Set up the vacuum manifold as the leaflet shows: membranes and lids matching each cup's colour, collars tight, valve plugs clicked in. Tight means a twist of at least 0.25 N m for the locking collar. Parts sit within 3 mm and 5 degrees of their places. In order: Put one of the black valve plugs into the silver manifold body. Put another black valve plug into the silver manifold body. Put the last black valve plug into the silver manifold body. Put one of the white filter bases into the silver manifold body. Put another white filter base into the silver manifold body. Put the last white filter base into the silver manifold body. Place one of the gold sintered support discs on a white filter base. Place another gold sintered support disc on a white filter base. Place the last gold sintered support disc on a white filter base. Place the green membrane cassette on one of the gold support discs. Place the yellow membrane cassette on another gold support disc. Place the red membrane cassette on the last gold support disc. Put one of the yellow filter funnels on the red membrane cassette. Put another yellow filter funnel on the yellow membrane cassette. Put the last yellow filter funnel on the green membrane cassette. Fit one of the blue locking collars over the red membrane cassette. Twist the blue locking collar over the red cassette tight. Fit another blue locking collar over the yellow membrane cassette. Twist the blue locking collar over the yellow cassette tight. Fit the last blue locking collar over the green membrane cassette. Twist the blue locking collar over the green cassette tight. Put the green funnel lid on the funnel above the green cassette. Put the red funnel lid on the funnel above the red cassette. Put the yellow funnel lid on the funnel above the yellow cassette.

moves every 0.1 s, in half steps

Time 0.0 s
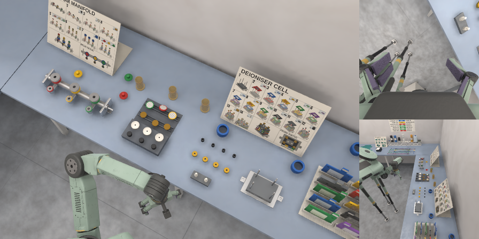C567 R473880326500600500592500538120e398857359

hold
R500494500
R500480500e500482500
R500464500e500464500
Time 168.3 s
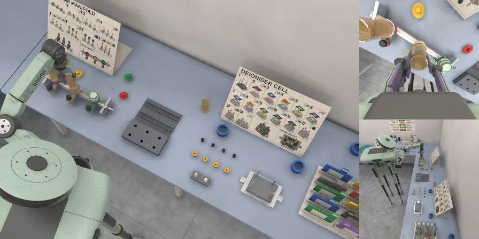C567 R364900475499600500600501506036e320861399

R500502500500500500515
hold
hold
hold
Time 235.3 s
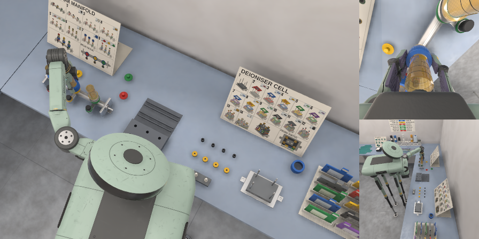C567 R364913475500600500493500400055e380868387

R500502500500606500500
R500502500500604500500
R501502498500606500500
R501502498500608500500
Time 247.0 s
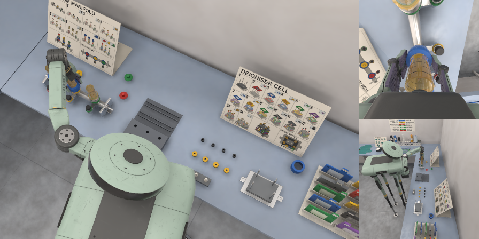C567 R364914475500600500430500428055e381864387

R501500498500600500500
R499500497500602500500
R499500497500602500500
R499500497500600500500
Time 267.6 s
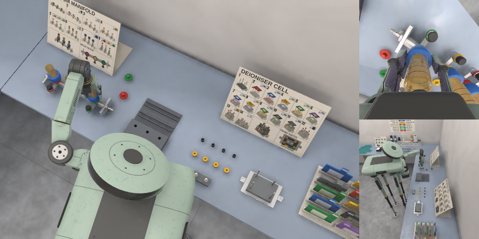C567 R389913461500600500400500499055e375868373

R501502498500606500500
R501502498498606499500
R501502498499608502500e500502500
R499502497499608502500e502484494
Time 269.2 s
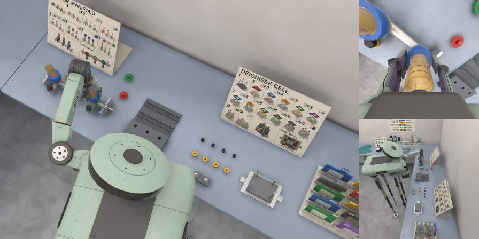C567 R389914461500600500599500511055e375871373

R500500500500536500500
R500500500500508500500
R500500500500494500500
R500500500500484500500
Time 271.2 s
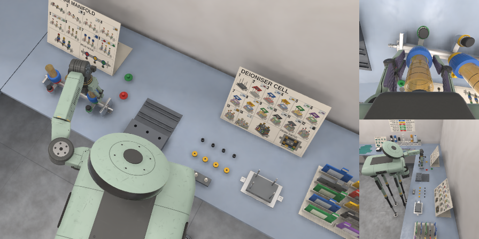C567 R389914461500600499403500523066e378858371

R500500500500392500500
R500500500500394500500e501498498
R500500500500392500500
R500500500500396500500e503492499
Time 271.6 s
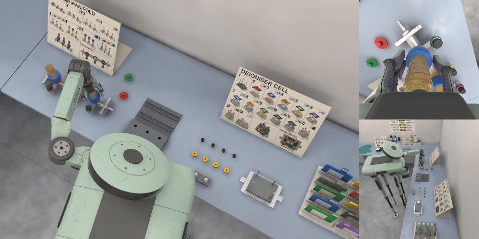C567 R389914461500600500415500447066e379855371

R500498500500412500500e498504499
R500500500500432500500e494516500
R500502500500460500500
R500500500500486500500
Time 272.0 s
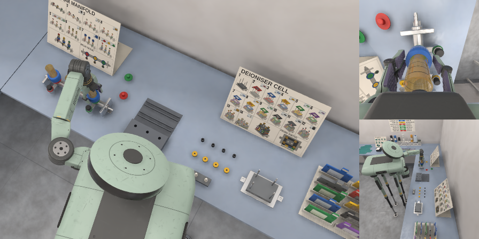C567 R389914461500600500444500417066e378856371

R500500500500498500500
R500500500
hold
R500500500500502500481
hold
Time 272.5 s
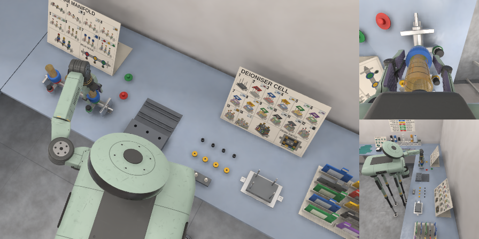C567 R389914461500600500444500417065e378856371

R500500500500506500500
R500500500500510500500
R500500500500514500500
R500500500500532500500
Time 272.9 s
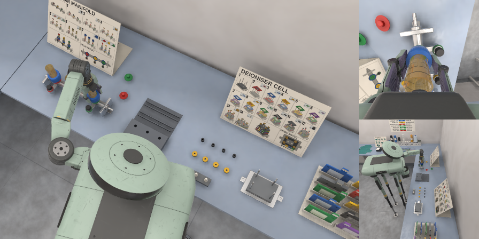C567 R389914461501600500438500421055e378857371

R500500500500556500500
R500500500500580500500
R500500500500596500500
R500500500500604500500
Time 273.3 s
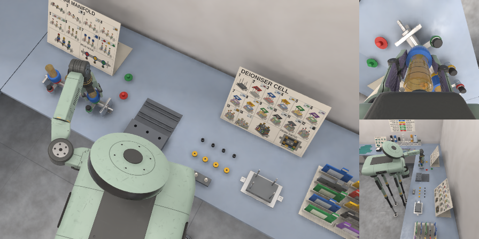C567 R389914461500600500406500465055e377860372

R500500500500604500500
R501500498500608500500
R501500498500608500500
R501500498500606500500
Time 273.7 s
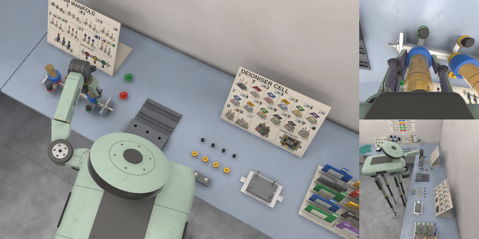C567 R389914461500600499409500541055e376865372

R501500498500606500500
R501498498500606500500
R501498498500606500500
R501498498500606500500e501496498
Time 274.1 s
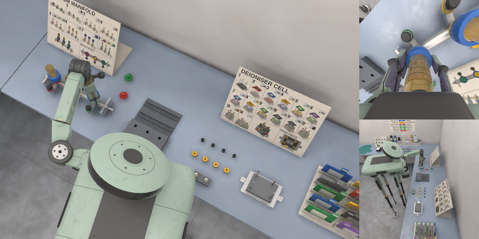C567 R389914461500600499464500593055e375868373

R501498498500606500500e501490496
R501498498500606500500
R501498498500606500500
R501498498500606500500
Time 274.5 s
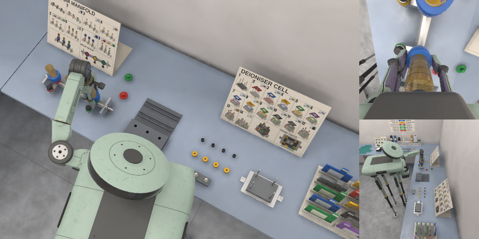C567 R389914461499600500540500591055e375869373

R501498498500606500500e501488492
R501498498500606500500
R501498498500604500500e500498496
R501498498500588500500
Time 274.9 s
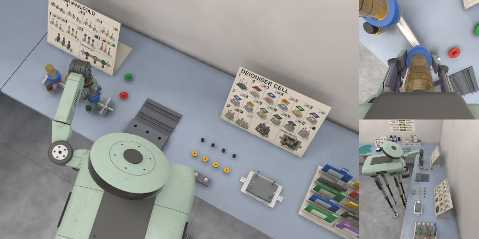C567 R389914461499600500593500537055e375868373

R499498497500570500511
R499498497500538500500
R500498500500508500500
R500500500500492500500
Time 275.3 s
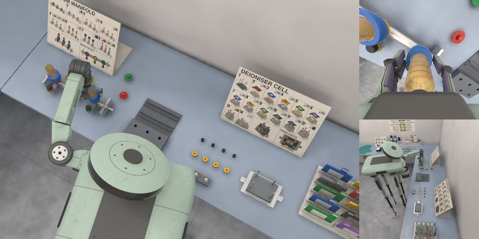C567 R389914461500600500600500507066e375869373

R500500500500484500500
R500500500500466500500
R500500500500444500500
R500500500500418500500
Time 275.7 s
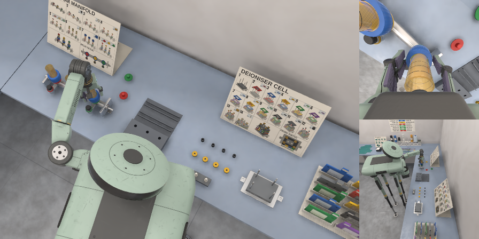C567 R389914461499600500595500531066e375868373

R500500500501400498500
R500500500501392498500
R500500500500390500500
R500500500500390500500
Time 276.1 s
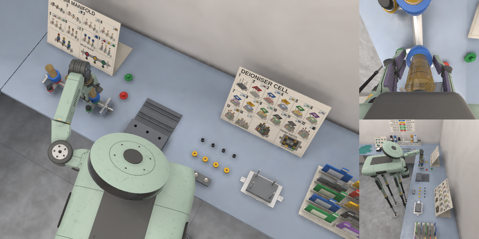C567 R389914461500600500547500588066e376865372

R500500500500390500500
R500500500500390500500
R500500500500390500500
R500500500500392500500
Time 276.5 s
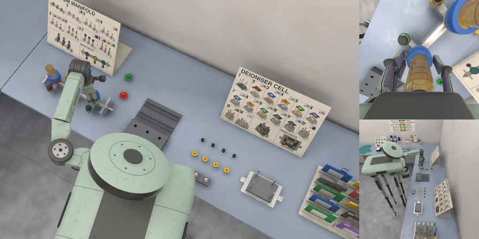C567 R389914461500600500468500595066e377860372

R500498500500390500500
R500500500500390500500e510468495
R500500500500392500500e505484498
R500500500500390500500e500500500
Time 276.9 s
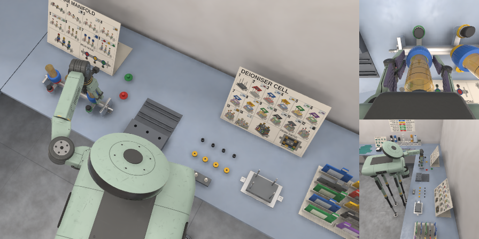C567 R389914461500600499409500542066e379855371

R500500500500392500500
R500500500500392500500e498506499
R500498500500390500500
R500500500500390500500e503494499
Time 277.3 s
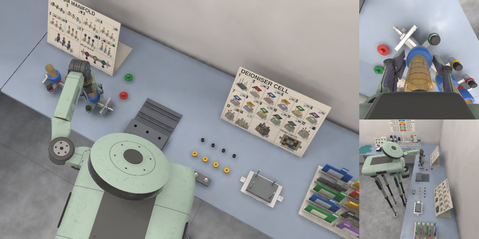C567 R389914461501600499407500464066e379855371

R500498500500392500500e498504499
R500500500500406500500e496510499
R500502500500430500500
R500500500500462500500
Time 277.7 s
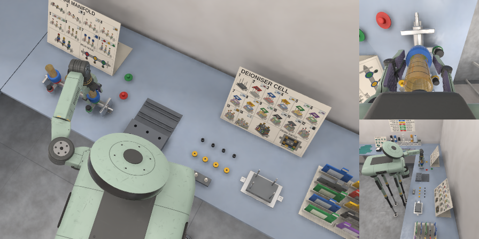C567 R389914461501600500450500414066e379855371

R500500500500486500500
R500500500
hold
R500500500500500500481
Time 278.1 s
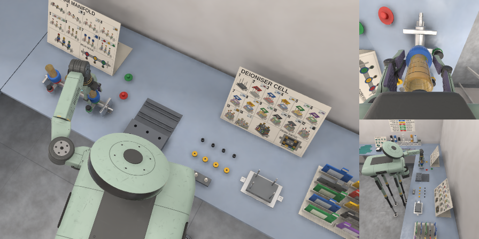C567 R389914461501600500455500411066e379855371

R500500500500502500500
R500500500500506500500
R500500500500510500500
R500500500500514500500
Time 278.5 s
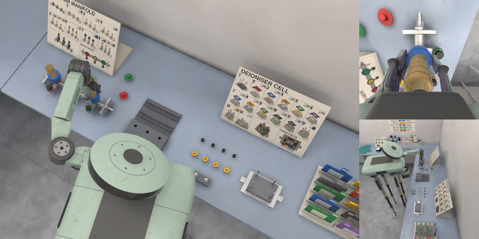C567 R389914461501600500451500413056e379855371

R500500500500532500500
R500500500500554500500
R500500500500576500500
R500500500500590500500
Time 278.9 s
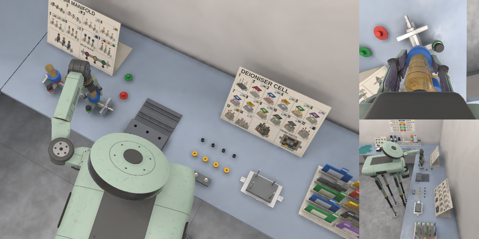C567 R389914461501600500418500443055e378858371

R500500500500600500500
R500500500500602500500
R500500500500602500500
R501500498500604500500
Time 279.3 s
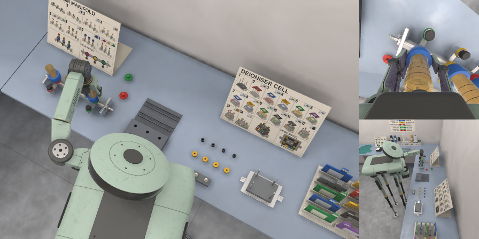C567 R389914461500600499401500514055e377862372

R501500498500600500500
R501500498500600500500
R501498498500602500500
R501498498500602500500
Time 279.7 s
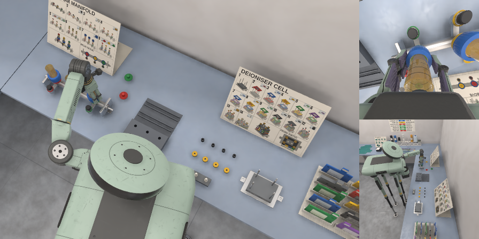C567 R389914461500600499437500578055e376866373

R501498498500602500500
R501498498500600500500
R501498498500584500500e501488496
R501498498500570500500
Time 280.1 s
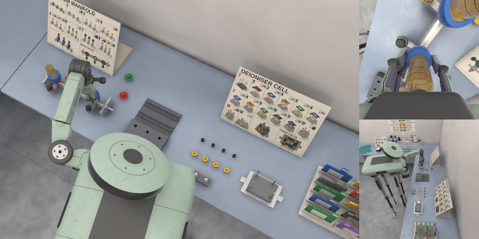C567 R389914461499600500498500600055e376868373

R501498498500560500500
R501498498500558500500
R501498498500554500500
R501498498500554500500
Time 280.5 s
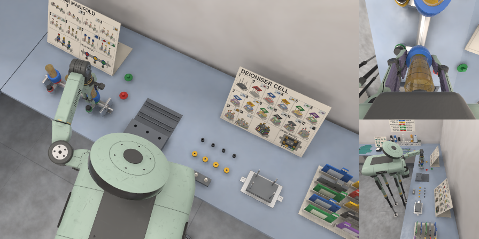C567 R389914461499600500539500592055e375869373

R501498498500556500500
R501498498500554500500
R501498498500554500500
R501498498500556500500e501488496
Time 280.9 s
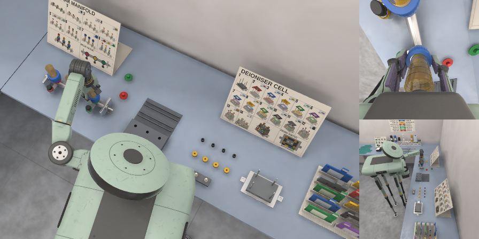C567 R389914461500600500571500570056e375870373

R499498497500558500500e504472491
R500500500500488500500e499506502
hold
hold
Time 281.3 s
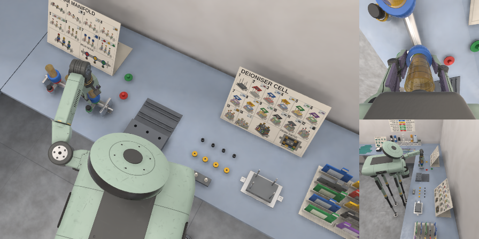C567 R389914461500600500573500568055e375870373

hold
hold
R500500500500496500516
hold
hold
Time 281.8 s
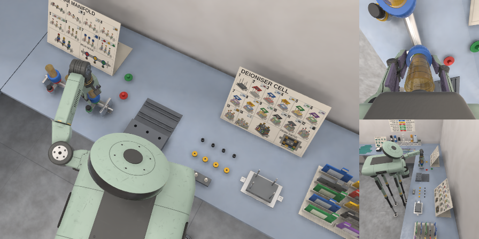C567 R389914461500600500572500569061e375870373

hold
hold
hold
hold
hold
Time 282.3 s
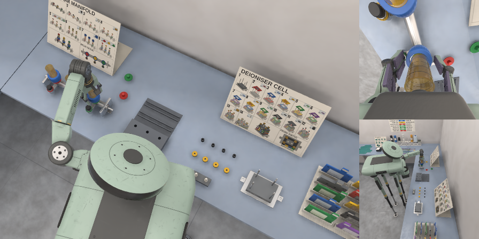C567 R389914461500600500572500570071e375870373

R500486500e503478497
R500470500e508456495
R500442500e511450498
R500420500e513456505
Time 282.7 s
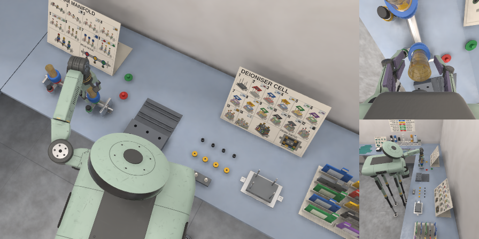C567 R389905461500600500571500570071e377863373

R501400503e517450511
R505396504500500500460
R524404522500506500460
R544428543500512500460
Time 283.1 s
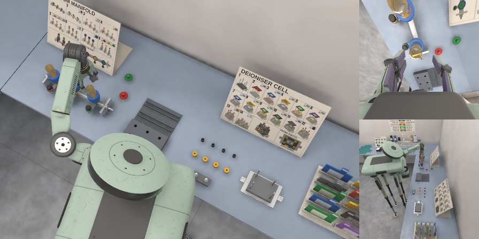C567 R393884464500600501573500568061e381853377

R562470563500516500500
R571512571500518500500
R571544571500520500500
R568558567500518500500
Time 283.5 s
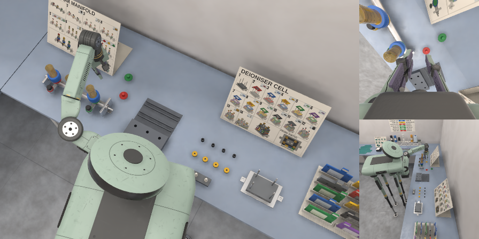C567 R407888478500600500582500557031e387852392

R565568564500518500500
R560576560500516500500
R556582556502514501500
R551588552502514501500
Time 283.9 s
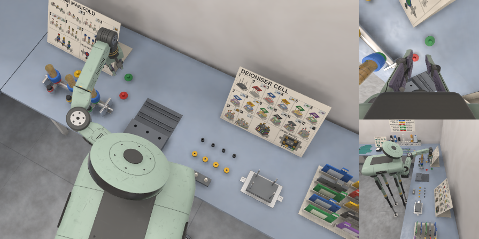C567 R419904491500600500588500548031e392860405

R544590543502512501500
R534588535501510498500
R522578521
R512562513502502501500
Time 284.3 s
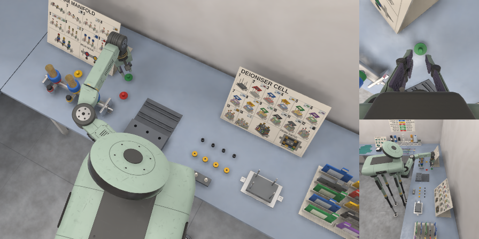C567 R426921497500600499590500543031e395869413

R507544505502502501500
R504526501
R500512500
hold
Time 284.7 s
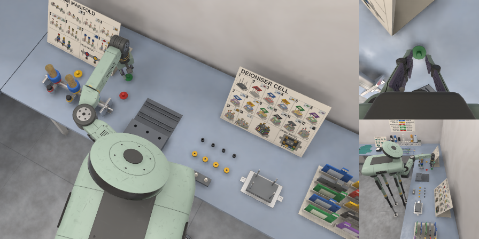C567 R426926498500600500591500542031e395872413

hold
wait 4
R500508500
R500516500
R498526499
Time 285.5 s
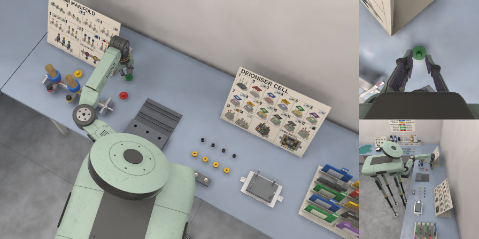C567 R426928498500600500591500542031e394873413

R498528499
R500522500
R500514500
R500508500
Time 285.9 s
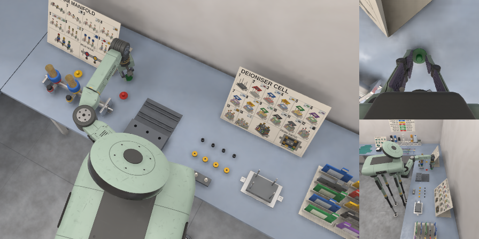C567 R426932498500600500591500542031e394875413

hold
hold
R500498500500500500470
hold
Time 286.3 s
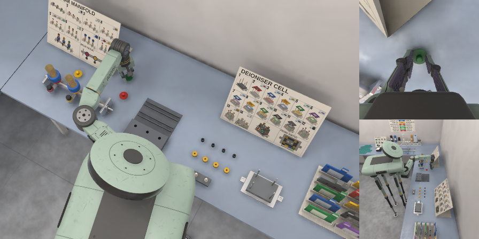C567 R426933498500600500591500542030e394875413

hold
hold
hold
hold
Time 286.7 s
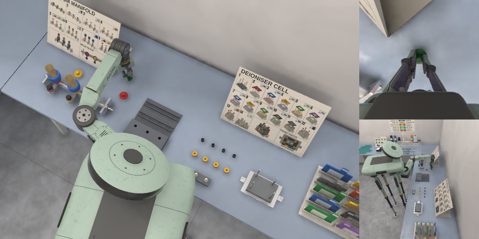C567 R426933498500600500591500542014e394875413

hold
hold
hold
hold
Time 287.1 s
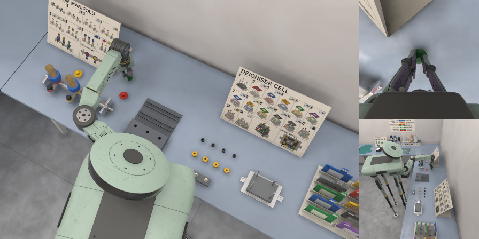C567 R426933498500600500591500542014e394875413

R500488500
R498472499
R493444495
R487422489
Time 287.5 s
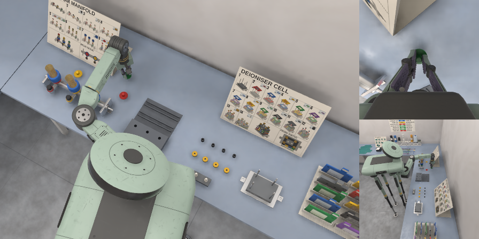C567 R425924497500600500591500542014e394872413

R479406477
R469406469
R458408458
R450414451
